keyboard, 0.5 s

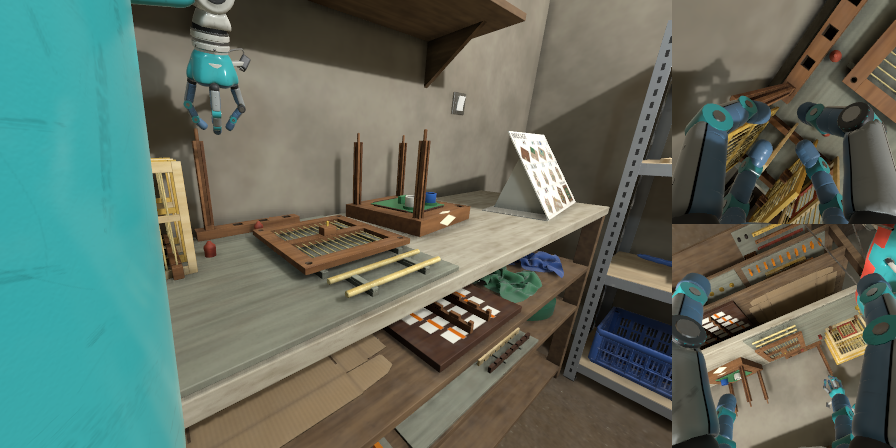R 354 -80 -93, -48 77 42, -71 -62 33, 126, tips 0 -73 123, 72 0 123, 0 72 123, -72 0 123. L -241 -46 570, -20 92 35, 91 3 42, 32, tips 0 23 123, 23 0 123, 0 -23 123, -23 0 123. Base. Head 55 16. Camera 215, 0 28 96, 100 0 0

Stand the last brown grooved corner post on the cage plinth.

L> a51 w24 i3 q10 x1
